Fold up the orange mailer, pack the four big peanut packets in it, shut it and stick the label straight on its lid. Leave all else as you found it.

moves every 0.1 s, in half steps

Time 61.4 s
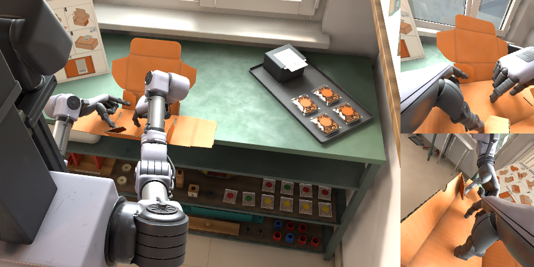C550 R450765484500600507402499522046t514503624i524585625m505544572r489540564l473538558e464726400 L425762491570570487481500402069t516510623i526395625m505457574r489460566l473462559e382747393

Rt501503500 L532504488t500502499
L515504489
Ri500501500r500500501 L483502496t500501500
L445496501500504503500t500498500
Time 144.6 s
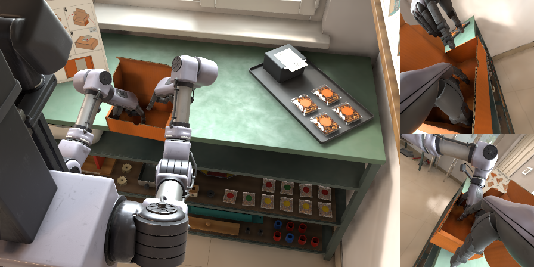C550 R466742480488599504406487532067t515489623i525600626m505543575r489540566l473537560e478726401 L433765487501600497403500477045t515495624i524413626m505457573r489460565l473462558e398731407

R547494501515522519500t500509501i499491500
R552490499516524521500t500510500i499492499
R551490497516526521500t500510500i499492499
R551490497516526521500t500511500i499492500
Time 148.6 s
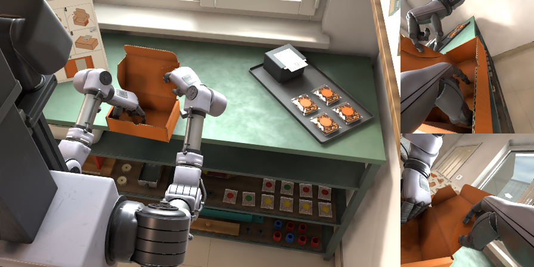C550 R470738505462573556452432556016t515525625i522568625m505543574r489540566l473538560e484739389 L433765487501600497403500477045t515495624i524413625m505457573r489460565l473463559e398731407

R503494446500506500500i500504502
R505492437
R515490438499508499500
R534492442497516500500
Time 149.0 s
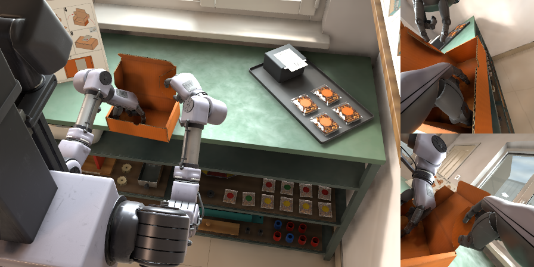C550 R472735494465573559455432558017t515525625i523570627m505543574r489540566l473538560e482746380 L433765487501600497403500477045t515495624i524413626m505457573r489460565l473463559e398731407

R550492439493514501500i500500499
R562492428487504504500i500499499
R553492436487496504500i500498499
R528498462491496502500
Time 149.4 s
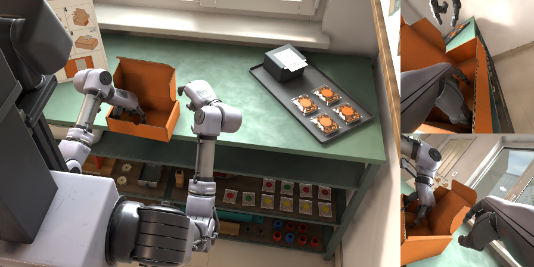C550 R484733482466577554458436564016t515525625i522569626m505543574r489540566l473538560e493750372 L433765487501600497403500477045t515496624i524414626m505457573r489460565l473463559e398731407

Ri500498500
hold
R499506490
hold
R511506485497506503500 L494554476
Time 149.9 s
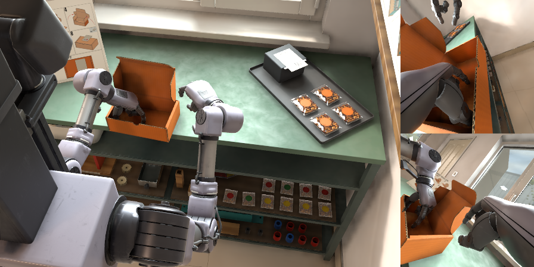C550 R483733482465577554458436565016t515525625i522568626m505543574r489540566l473538560e494749371 L433765487501600497403500477045t515495624i524413625m505457573r489460565l473463559e398731407

R537510475493520504500 L494548478
R558514466488530505500 L495542480
R564514464487534506500 L495536483497502500500
R563512465487536506500 L498534486
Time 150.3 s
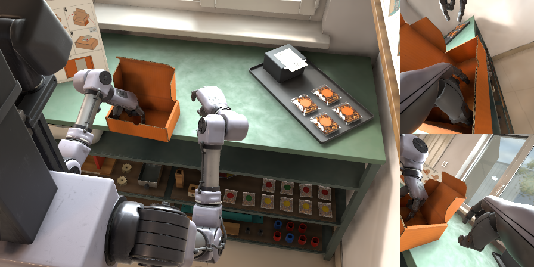C550 R495735477472579554475440576016t515525625i522568626m505543574r489540566l473538560e498752364 L433765487501600497403500477045t515494624i524413626m505457573r489460565l473463559e398731407

R561514466487536506500 L502534490t500498500i500502500
R563514468487536506500 L505534493t500496500i500503500m500500499r500500499l500499499
R565512468487536506500 L507534499i500503500m500500498r500499498l500499498
R565510471487536506500 L510532505i500501501m500500497
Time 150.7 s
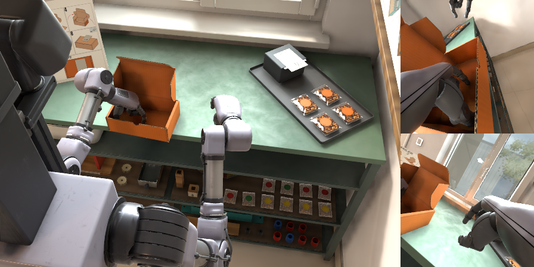C550 R509737470482583552500447585016t515525625i522568626m505543574r489540566l473538560e502753357 L434765487502600496402501478047t516499624i524417625m505457572r489460564l473462558e399729409

R564510472488536505500 L514532512499498501500t499493501i500498501r500500498
R565510474488536505500 L516532518r500500499
R565510474487536506500 L516534518t499493501m500500501
R565512474487536506500 L516534518i501491501r500500501l500500501
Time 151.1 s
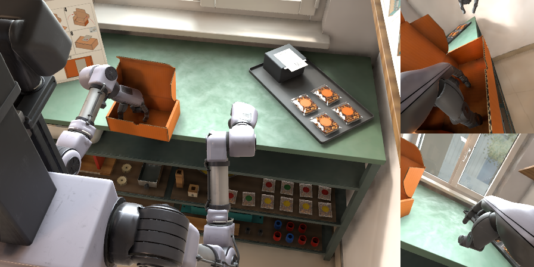C550 R523740464491587548526455586016t515525625i522568626m505543574r489540566l473538560e507753353 L438765491502600496403501478046t517501624i523424625m505457570r489459563l473462557e399724412

R565510474487536506500 L518534517m500500502
R565512471487536506500 L518532511499498501500
R564512469487534506500 L517532507r500500501
R567512472486534505500 L515532508t502495500
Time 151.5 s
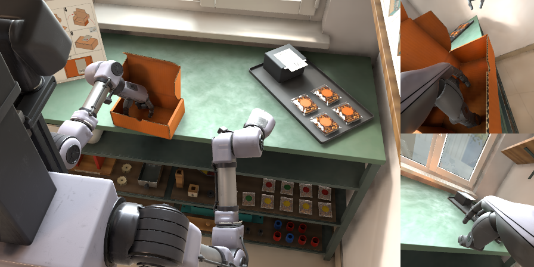C550 R537742458498591541550465579016t515525625i522568626m505543574r489540566l473538560e513751351 L441765496502600496403501478045t515500624i523424625m505457572r489459564l473462558e400716417

R569508475487536504500 L514532509m500500501
R568508474488536505500 L511532506
R565512471487536506500 L507534502t499493501r500500501l500501501
R565512471487534506500 L506532497499498501500
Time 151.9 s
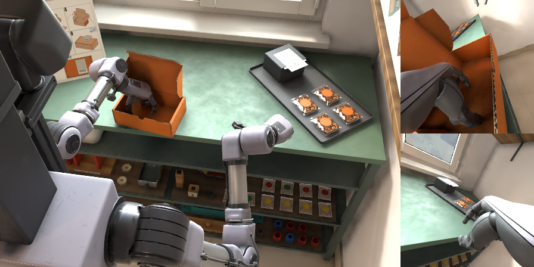C550 R551744452503594533571475565016t515525625i522568626m505543574r489540566l473538560e519748351 L444765499502600496403501477045t516500624i523424625m505457573r489459564l473462558e401710421

R567510472487536506500 L503526494
R567510472486536505500 L502522493
R565510474486534505500 L502516496
R567510472487534506500 L503500494500500497500
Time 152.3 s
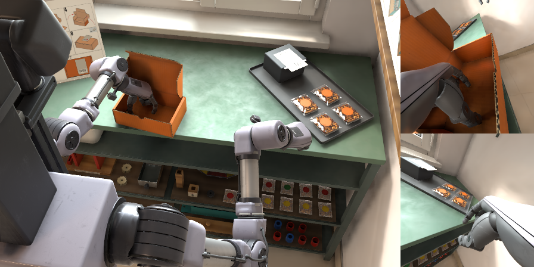C550 R566746446506597522588485546016t515525625i522568626m505543574r489540566l473538560e525744354 L444765500501600496403500476044t516499624i523422625m505457573r489459565l473463559e401708422

R568510474487534506500 L502474493503498492500
R566510475487536506500 L499446490504498486500i501496500m500500501r500501501l500500501
R564510475487536506500 L493434493502498485500
R562510476487536506500 L484432488504496480500t499500500r500500501
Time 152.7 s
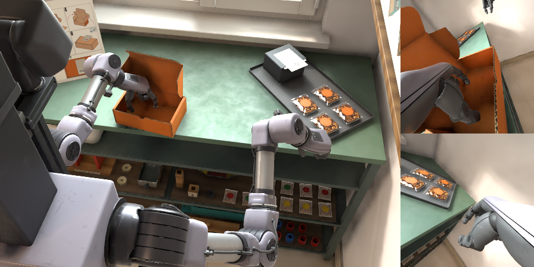C550 R580748439504599512597493522016t515525625i522568626m505543574r489540566l473538560e530738358 L444755498510599498404509475044t515494625i524413626m505457574r489460566l473463559e400716418

R565510477488534505500 L466436468504494475500t500501500
R568512474486534505500 L449440449504492469500
R565514474486534505500 L441446440505492466500
R551510481490528504500 L449458449503494470500
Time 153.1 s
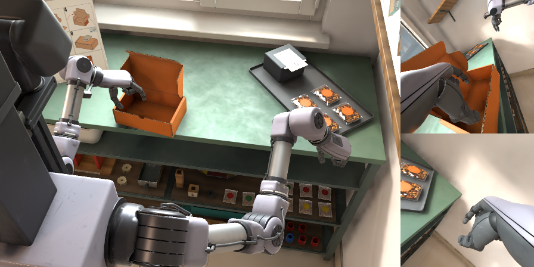C550 R595751433501600501600499496016t515525625i522568626m505543574r489540566l473538560e533732365 L435742490531595504410531471045t515495625i524413626m505457574r489460566l473463560e391732409

R526504490496516501500 L473478473
hold
L500500500
hold
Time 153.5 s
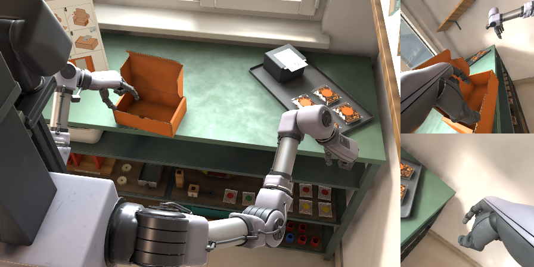C550 R598751432500600500599500489016t515525625i522568626m505543574r489540566l473538560e534730367 L432739486537593505412537470045t515495625i524413626m505457574r489460566l473463560e387736406

hold
hold
R501500504 L501498501
R500498508 L501498504
